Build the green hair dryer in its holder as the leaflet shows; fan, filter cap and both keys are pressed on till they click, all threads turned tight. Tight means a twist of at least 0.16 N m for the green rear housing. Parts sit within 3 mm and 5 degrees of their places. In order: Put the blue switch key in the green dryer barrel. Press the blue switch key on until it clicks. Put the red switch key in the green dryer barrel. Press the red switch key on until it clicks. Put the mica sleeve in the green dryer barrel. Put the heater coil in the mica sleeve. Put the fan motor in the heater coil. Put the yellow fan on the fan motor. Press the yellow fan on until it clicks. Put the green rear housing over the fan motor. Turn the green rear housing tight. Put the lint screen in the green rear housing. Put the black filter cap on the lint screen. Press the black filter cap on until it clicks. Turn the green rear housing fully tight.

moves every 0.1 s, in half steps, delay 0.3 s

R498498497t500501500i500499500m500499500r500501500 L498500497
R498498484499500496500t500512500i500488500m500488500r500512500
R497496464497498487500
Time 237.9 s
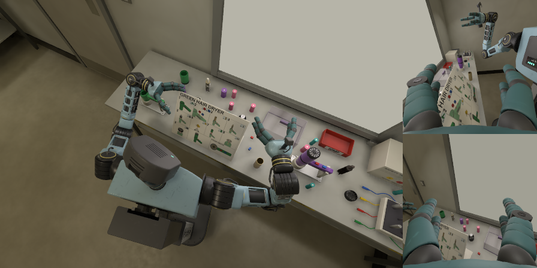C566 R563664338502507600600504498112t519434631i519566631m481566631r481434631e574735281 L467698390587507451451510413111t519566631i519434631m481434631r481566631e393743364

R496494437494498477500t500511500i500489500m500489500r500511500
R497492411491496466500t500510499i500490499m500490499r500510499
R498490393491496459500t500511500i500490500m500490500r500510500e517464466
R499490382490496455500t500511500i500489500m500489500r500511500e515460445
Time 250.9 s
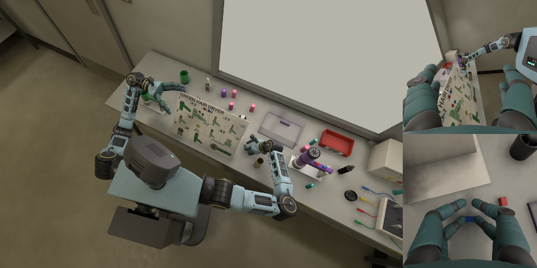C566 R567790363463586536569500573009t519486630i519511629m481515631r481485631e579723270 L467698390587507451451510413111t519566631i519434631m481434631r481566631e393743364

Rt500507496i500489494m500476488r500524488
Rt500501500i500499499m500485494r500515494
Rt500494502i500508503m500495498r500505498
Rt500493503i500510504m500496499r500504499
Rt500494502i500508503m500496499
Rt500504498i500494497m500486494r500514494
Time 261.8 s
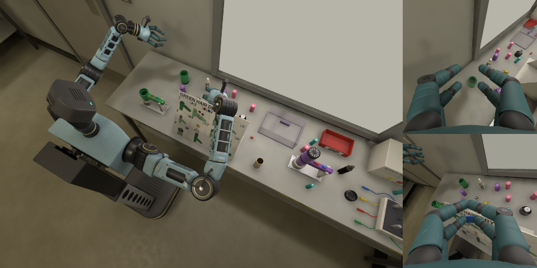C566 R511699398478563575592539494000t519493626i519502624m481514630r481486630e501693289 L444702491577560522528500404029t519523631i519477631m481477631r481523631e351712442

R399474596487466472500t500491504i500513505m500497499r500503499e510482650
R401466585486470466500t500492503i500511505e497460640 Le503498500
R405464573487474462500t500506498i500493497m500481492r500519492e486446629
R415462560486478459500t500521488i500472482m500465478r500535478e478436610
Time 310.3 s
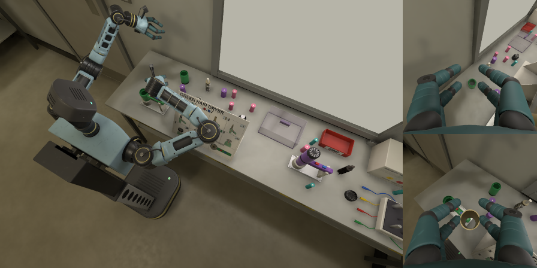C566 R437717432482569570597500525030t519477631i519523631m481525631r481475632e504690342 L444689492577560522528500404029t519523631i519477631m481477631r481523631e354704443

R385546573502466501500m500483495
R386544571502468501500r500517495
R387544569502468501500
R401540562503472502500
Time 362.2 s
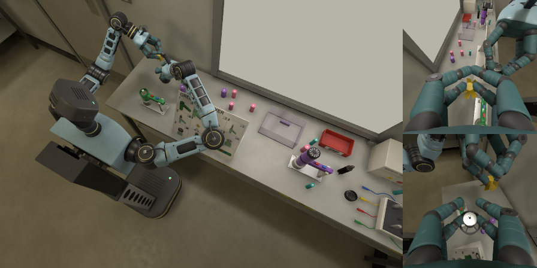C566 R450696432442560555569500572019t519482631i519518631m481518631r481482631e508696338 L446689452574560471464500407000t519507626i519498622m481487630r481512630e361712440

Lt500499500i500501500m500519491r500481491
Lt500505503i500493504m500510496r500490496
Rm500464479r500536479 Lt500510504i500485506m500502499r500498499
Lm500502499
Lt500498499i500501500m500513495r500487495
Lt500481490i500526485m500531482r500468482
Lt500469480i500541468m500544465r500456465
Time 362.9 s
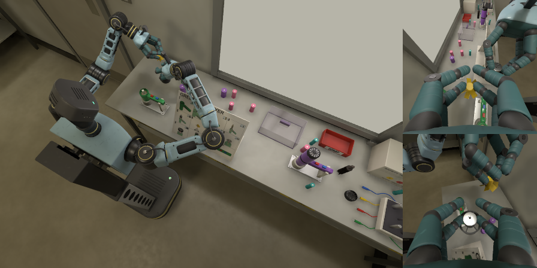C566 R450696432442560555569500572019t519482631i519518631m481518631r481482631e508696338 L446689452574560471464500407008t519514629i519490626m481486630r481514630e361712440

R493502499 L493500499500498500500t500475483i500534472m500543464r500457464
R479514507 L478504503500492500500t500482488i500525480m500541468r500460468
R460528515 L455510508500482500500t500487493i500518488m500534477r500466477
R436546529 L426518516500472500500t500493497i500510494m500527484r500473484
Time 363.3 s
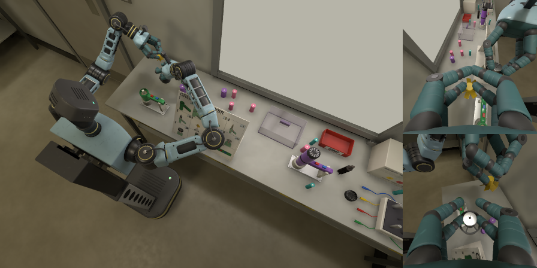C566 R450696432442560555569500572019t519482631i519518631m481518631r481482631e508696338 L446689452574560471464500407000t519507626i519498623m481488630r481512630e361712440

R417560537 L404524521500462500500t500499500i500502499m500519491r500481491
R404570541 L389528524500458500500t500505502i500493503m500510496r500490496e407556498
R400574543 L386528525500456500500t500510504i500486505m500502499r500498499e405556491
R400576543 L385530523500454500500i500487505e404550485
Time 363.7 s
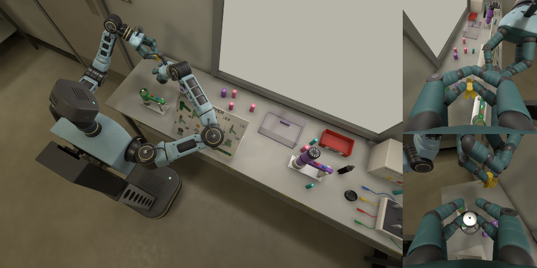C566 R444702435442560555569500572019t519482631i519518631m481518631r481482631e507697341 L439691454577560480475500403000t519508626i519498623m481487630r481512630e355715441

R400578543 L387530523500454500500t500498500i500502500m500513495r500487495e404544480
R400578543 L386530525499454502500t500481490i500525485m500532481r500468481e403538474
R398578545 L386530525499454502500t500469480i500540468m500544464r500456464e405534468
R398578545 L386530525499452502500t500475483i500533472e409530464
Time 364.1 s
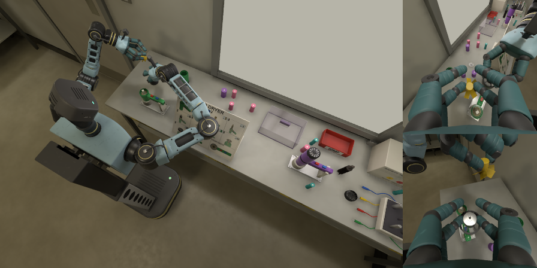C566 R428714443442561555569500573019t519482631i519518631m481518631r481482631e503700351 L421696460580560500500500400014t519517630i519486628m481486630r481514630e340725440

R400576543 L386530525502452501500t500482488i500525480m500540468r500460468e414530457
R404574541 L389528524502454501500t500487493i500517489m500534477r500466477
R412568537502502501500 L389528524500454503500t500493496i500510494m500527484r500473484
R428556530 L389528524499454502500t500499500i500502500m500519491r500481491e433526447
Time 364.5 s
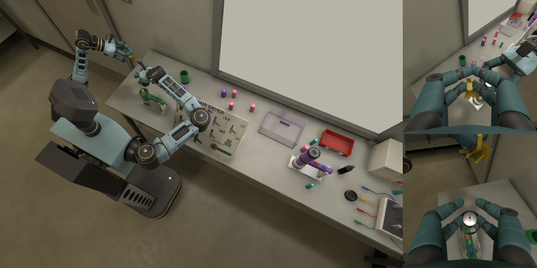C566 R412727451442561555569500573019t519482631i519518631m481518631r481482631e495704363 L402701465577560521527500404000t519507626i519498622m481488630r481512630e323731436

R447542522 L389530524499452502500t500505503i500493504m500510496r500490496e444528445
R470524512 L389530524499452502500t500510504i500486506m500502499r500498499e453532443
L390530526500452503500m500502499e462532445
L390530526500452503500t500498499i500502499m500513494r500487494e469532445
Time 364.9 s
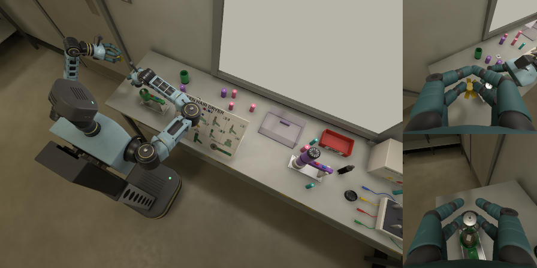C566 R398738458442560555569500572019t519482631i519518631m481518631r481482631e485708373 L384706470569560540550500414000t519508627i519497623m481487630r481513630e310736428

L390530526502452501500t500481490i500525484m500532481r500468481e478532447
L392528524500452500500t500469481i500540468m500544465r500456465e484530449
L397526523500456500500i500533472m500543464r500457464e488526454
L415522520499462502500t500482488i500525481m500540469r500460469e492518465
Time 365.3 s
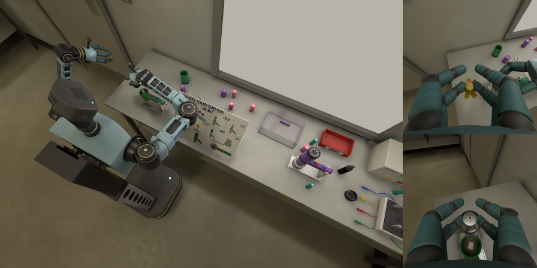C566 R395740459442560555569500572019t519482631i519518631m481518631r481482631e482709375 L366711475556560557571500430008t519514629i519489627m481486630r481513630e303741418

L439518513499472502500t500487493i500517489m500534477r500466477
L464510507t500493497i500509495m500527485r500473485
Lt500499500i500502499m500519491r500481491
Lt500505502i500493503m500510496r500490496
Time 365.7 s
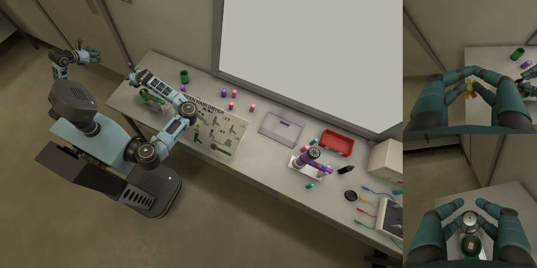C566 R395740459442560555569500572019t519482631i519518631m481518631r481482631e482710375 L349715480542560568586500448000t519507626i519498622m481488630r481512630e301746410

Lt500510504i500486506m500502500r500498500
Lr500498499
Lt500498500i500501500m500513495r500487495
Lt500481490i500525485m500532481r500468481
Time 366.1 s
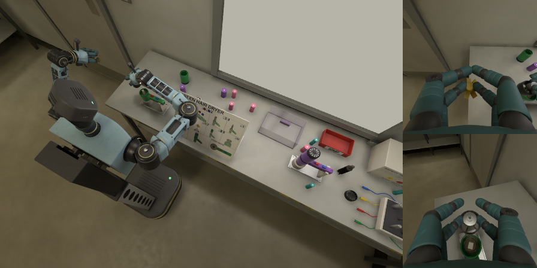C566 R395740459442560555569500572019t519482631i519518631m481518631r481482631e482709375 L346717481538560570588500452000t519510628i519495624m481487630r481513630e300747409

Lt500469480i500540468m500544464r500456464
Lt500475483i500534472m500544463r500457463
Lt500482488i500525480m500541468r500460468
Lt500487492i500517488m500535476r500466476
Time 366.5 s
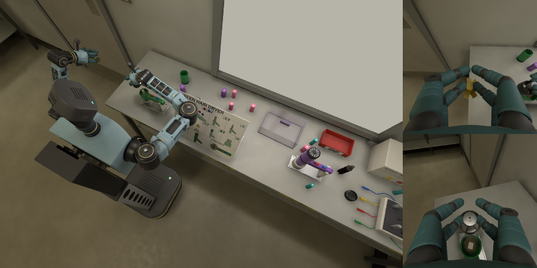C566 R395740459442560555569500572019t519482631i519518631m481518631r481482631e482709375 L346717481538560570588500453000t519507626i519497624m481487630r481513630e300747409

Lt500493496i500510494m500528484r500473484
Lt500499500i500502500m500519491r500481491
L502498497t500505503i500493504m500510496r500490496
R504498495 L504498495t500510504i500486506m500502499r500498499
R505498494 L505498494r500498499
Lt500495498i500505497m500517492r500483492
Lt500478489i500528482m500535478r500465478
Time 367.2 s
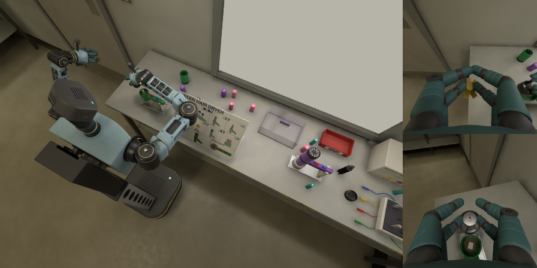C566 R395740459442560555569500572019t519482631i519518631m481518631r481482631e482709375 L346717481538560570588500453000t519509627i519496624m481487630r481513630e300747409

Lt500469480i500540467m500544463r500456463
L501498498t500478484i500530474m500543464r500457464
Lt500483489i500523482m500539470r500461470
Lt500489494i500515490m500533479r500467479
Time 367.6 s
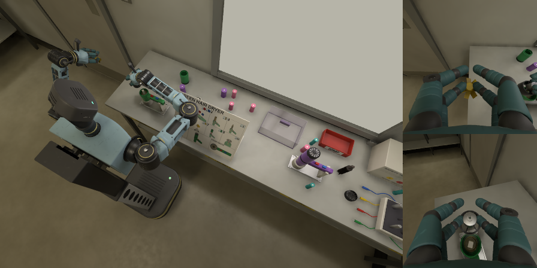C566 R395740459442560555569500572019t519482631i519518631m481518631r481482631e482709375 L347717480538560570588500453000t519508627i519495624m481487630r481513630e300747409

Lt500495498i500507496m500526486r500474486
Lt500501501i500499501m500517492r500483492
R504500495 Lt500507503i500491504m500508497r500492497
R515502484 Lt500510504i500485506m500502499r500498499
R531506471 Lt500504502i500493503m500509497r500491497
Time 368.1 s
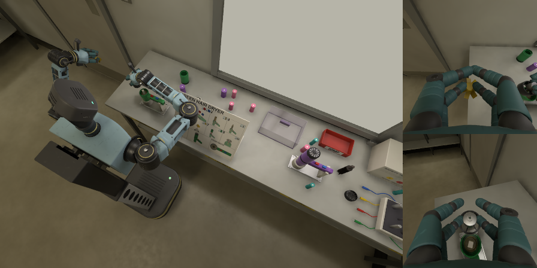C566 R395740459442560555569500572019t519482631i519518631m481518631r481482631e482709375 L347717481538560570588500453000t519508627i519498623m481487630r481512630e300747409

R544510458 Lt500487493i500516490m500528484r500472484
R550514453503500500500 Lt500472482i500536472m500542468r500458468
R540522463 Lt500473482i500536471m500544464r500457464
R524532476 Lt500482488i500525480m500542467r500459467
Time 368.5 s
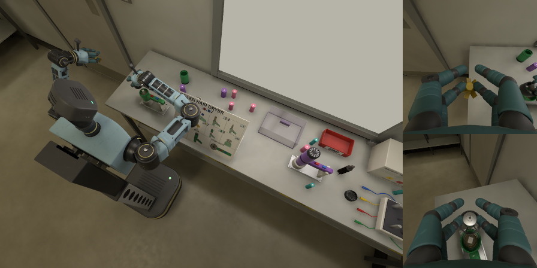C566 R398741457442560556569500572019t519482631i519518631m481518631r481482631e484710373 L347717481538560570588500453011t519515630i519488627m481486630r481513630e300747409

R510534487 Lt500487492i500518488m500536475r500464475
R502530494 Lt500493496i500510494m500529483r500471483
R502524497 Lt500499499i500502499m500521489r500479489
R502520497 Lt500504503i500494504m500512495r500488495
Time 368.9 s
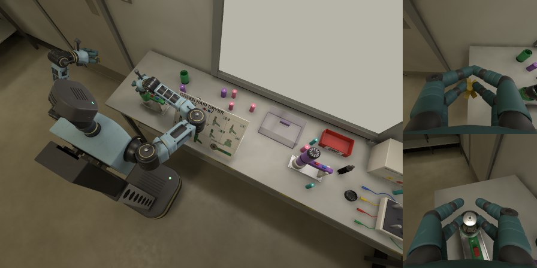C566 R404745451442559556570499572019t519482631i519518631m481518631r481482631e491712367 L347716480538560570588500453000t519507626i519498621m481488630r481512630e300747409

R501518496 Lt500510505i500485507m500502499r500498499
R501518496
Lt500495497i500505497m500519491r500481491
Lt500478487i500529481m500536477r500464477
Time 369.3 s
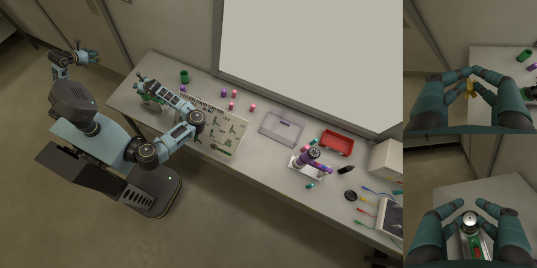C566 R404749451442560556569499572019t519482631i519518631m481518631r481482631e491714366 L347717481538560570588500453000t519510627i519496623m481487630r481513630e300747409

Lt500469480i500540468m500544464r500456464
Lt500479486i500529475
Lt500484490i500522483m500539471r500461471
Lt500490494i500514490m500532479r500468479
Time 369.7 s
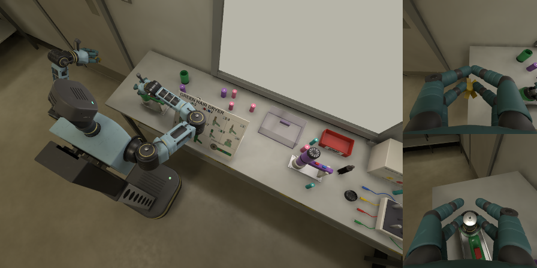C566 R404751451442559556569499572019t519482631i519518631m481518631r481482631e490715366 L347717481538560570588500453000t519507625i519497623m481487630r481513630e300747409

Lt500496498i500506496m500525486r500475486
Lt500502501i500498501m500516492r500483492
Lt500507504i500489505m500507497r500493497
Lt500510505i500485507m500502500r500498500
Lt500503502i500494503m500509497r500491497
Lt500486493i500518490m500528485r500472485
Lt500472482i500537472m500542468r500458468
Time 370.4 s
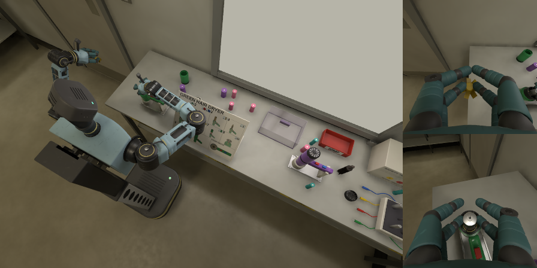C566 R404751451442560556569499572019t519482631i519518631m481518631r481482631e490715366 L347717481538560570588500453002t519512628i519493625m481486630r481513630e300747409

Lt500473482i500536470m500544463r500456463
Lt500480486i500527477m500543464r500457464
Rt500490500i500510500m500473484r500527484 Lt500486492i500520486m500537474r500463473
Rt500488500i500512500m500476486r500524486 Lt500492495i500513492m500530481r500470481
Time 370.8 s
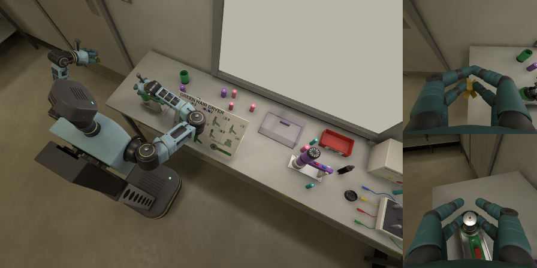C566 R404751451442560556569499572019t519482631i519518631m481518631r481482631e490715366 L347717481538560570588500453000t519507625i519498622m481488630r481512630e300747409

Rm500478487r500522487 Lt500497499i500505498m500523488r500477488
Rm500480488r500520488 Lt500503502i500496502m500514494r500486494
Rm500482490r500518490 Lt500509504i500487505m500504498r500496498
Rm500484491r500516491 Lt500510504i500486506m500502499r500498499
Rm500486493r500515493 Lt500503501i500496502m500509496r500491496
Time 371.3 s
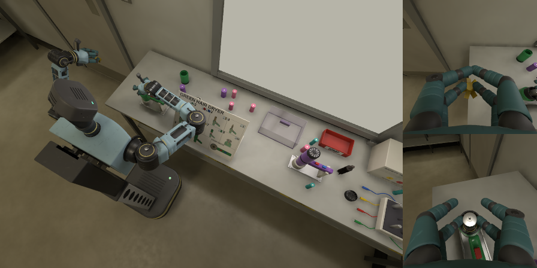C566 R404751451442560556569499572041t519471631i519528631m481518630r481482630e490715366 L347717481538560570588500453000t519508626i519497623m481487630r481513630e300747409

Rm500488494r500513494 Lt500484492i500520489m500528484r500472484
Rm500490496r500511495 Lt500471482i500538472m500542468r500458468
Rm500491497r500509497 Lt500473482i500536471m500543464r500456464
Rm500493498r500508498 Lt500481488i500526479m500541467r500458467
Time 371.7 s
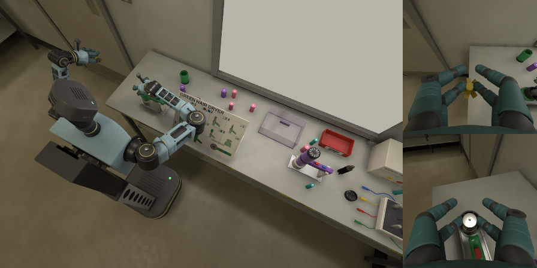C566 R404752451442560556569499572043t519470631i519529631m481518628r481481628e490715366 L347717481538560570588500453012t519516629i519487627m481486630r481514630e300747409

Rm500495499r500506499 Lt500487492i500519486m500535475r500464475
Rm500497500r500504499 Lt500492496i500511493m500529483r500471483
Rm500499501r500502500 Lt500498500i500503499m500521490r500479490
Rm500500501r500500501 Lt500504502i500495503m500512495r500488495
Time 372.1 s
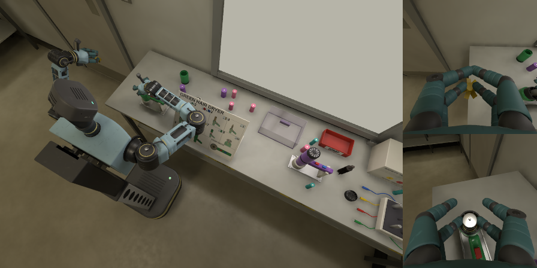C566 R404751451442560556569499572043t519470631i519530631m481519628r481481628e490715366 L347717481538560570588500453000t519507625i519498623m481488630r481512630e300747409

Rm500502501r500498501 Lt500510504i500486506m500502499r500498499
Rm500503501r500497501 Lt500509504m500502499
Rt500498500i500502500m500506501r500494501 Lt500496499i500504498m500517493r500483492
Rm500509502r500491502 Lt500479488i500527482m500534478r500465478
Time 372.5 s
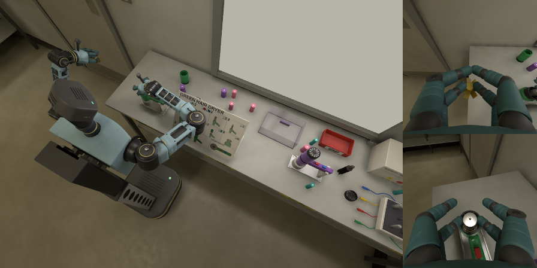C566 R404751451443560556569499572043t519470631i519530631m481521629r481480629e490715366 L347717481538560570588500453000t519510627i519496624m481487630r481513630e300747409

Rm500508501r500491501 Lt500469479i500540467m500544463r500456463
Lt500478484i500530474m500543464r500457464
Rm500503500 Lt500484489i500523482m500539470r500461470
Lt500489494i500515490m500533479r500467479
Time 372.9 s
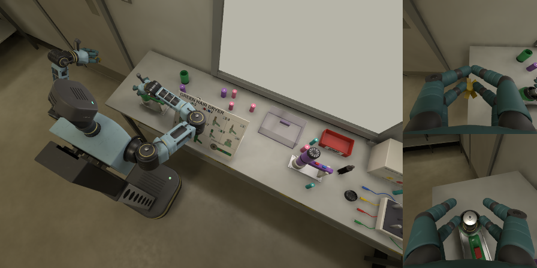C566 R404751451443560556569499572046t519469631i519531631m481527631r481473631e491715366 L347717481538560570588500453000t519507626i519497623m481487630r481512630e300747409

R500500497 Lt500495498i500508496m500526486r500474486
Lt500501501i500500501m500517492r500483492
Lt500507503i500491504m500508497r500492497
Lt500510504i500485506m500502499r500498499
Li500487505
Lt500493497i500508496m500519491r500481491
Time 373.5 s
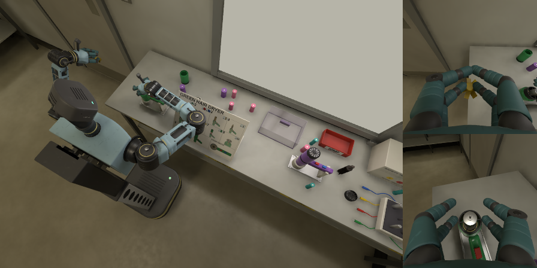C566 R404752451443560556569499572046t519469631i519531631m481531631r481469631e490715366 L347717481538560570588500453000t519509627i519497623m481487630r481513630e300747409

Lt500477488i500531480m500536477r500464477
Lt500469480i500540467m500544464r500456464
Lt500480486i500528477m500542466r500458466
Lt500486491i500519486m500536474r500464474
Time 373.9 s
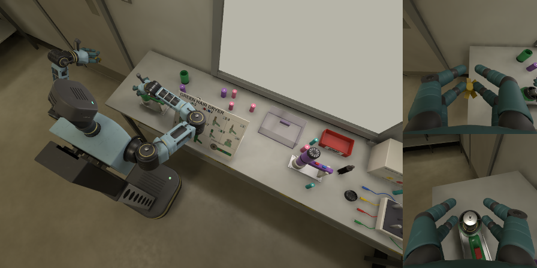C566 R404752451443560556569499572046t519469631i519531631m481531631r481469631e490715366 L347717481538560570588500453006t519512628i519490626m481487630r481513630e300747409

Lt500492496i500511493m500529482r500470482
Lt500498499i500503498m500522489r500478489
Lt500504502i500495503m500513495r500487495
Lt500510504i500486506m500503499r500497499
Lt500510504i500486506m500502499r500498499
Lt500503502i500494503m500507497r500493497
Lt500485493i500519490m500527486r500473486
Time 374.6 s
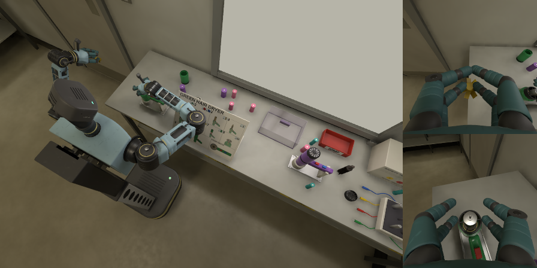C566 R404752451443560556569499572046t519469631i519531631m481531631r481469631e490715366 L347717481538560570588500453000t519510627i519496623m481487630r481513630e300747409

Lt500471483i500537473m500541470r500459470
Lt500472481i500538469m500544464r500456463
Lt500482488i500525480m500540468r500459468
Lt500488493i500518488m500534477r500465476
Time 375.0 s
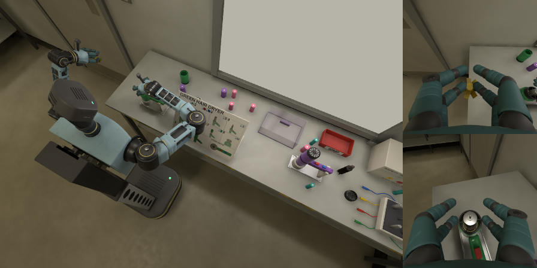C566 R404752451443560556569499572046t519469631i519531631m481531631r481469631e490715366 L347717481538560570588500453000t519509627i519495624m481487630r481513630e300747409

Lt500493497i500510494m500527484r500472484
Lt500499501i500502500m500519491r500481491
Lt500505503i500493504m500510496r500490496
Lt500510504i500486506m500502499r500498499
Lm500502499
Lt500495498i500505497m500517492r500483492
Lt500478488i500528482m500534478r500465478
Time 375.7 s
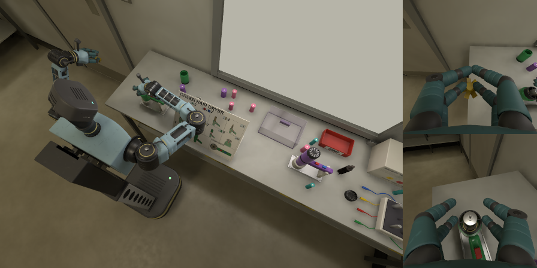C566 R404752451443560556569499572046t519469631i519531631m481531631r481469631e490715366 L347717481538560570588500453000t519510628i519495625m481487630r481513630e300747409

Lt500469479i500540467m500544463r500456463
R501484498 L515498491500504500500t500478484i500530474m500543464r500457464
R501462498t500499500i500501500m500501500r500499500 L534496483500512500500t500485491i500521484m500537473r500462473
R504438495t500487500i500513500m500513500r500487500 L564496471502522501500t500491495i500513492m500531481r500469481
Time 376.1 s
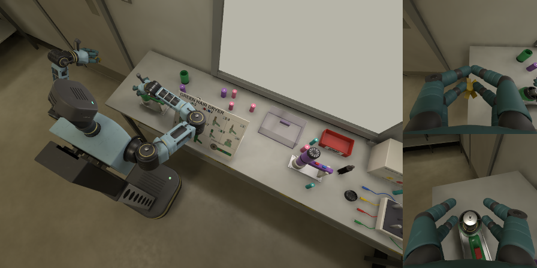C566 R404752451443560556569499572046t519469631i519531631m481531631r481469631e490715366 L347717481538560570588500453000t519507626i519497623m481487630r481513630e300747409

R509422492500502500500t500486500i500514500m500514500r500486500 L589494461500534500500t500497499i500506497m500523488r500477488e511494522
R529418482500508500500r500488500e525456484 L608494453500542500500t500503502i500497502m500515494r500485494e516492528
R556424468502518501500e542458460 L619492449500546500500t500508504i500488505m500505498r500495498e521490535
R583432453502528501500 L625494448500548500500t500510504i500486506m500502499r500498499e523486539
